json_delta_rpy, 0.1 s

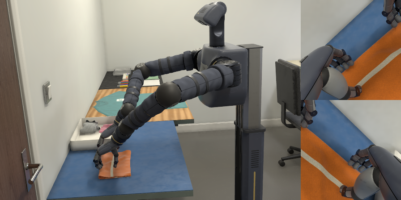R 597 -21 41, 1 3 -100, 100 8 1, 48, tips 15 15 124, 21 78 126, 4 78 126, -12 79 122, -28 81 109. L 607 142 41, 0 -6 -100, -97 26 -2, 48, tips 15 -15 124, 21 -78 125, 4 -78 125, -12 -79 121, -28 -81 109. Base. Camera 552 1682 748, -10 -96 -26, -99 12 -6

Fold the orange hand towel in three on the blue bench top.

{"right": {"position": {"x": 0.8, "y": 0.1, "z": -6.6}}, "left": {"position": {"x": -0.1, "y": -0.1, "z": -6.3}}}
